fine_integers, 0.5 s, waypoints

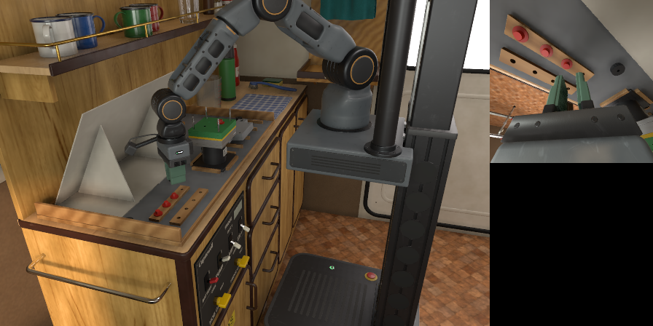R 423 360 876, 1 -1 -100, 77 -63 2, 19. Base. Camera -80 1121 1341, 34 -83 -44, -93 -37 -2
42341,36038,87589,28253,13372,114,1852,0,0,0

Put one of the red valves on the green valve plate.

42742,37337,86440,28647,12889,66,1852,1,0,5
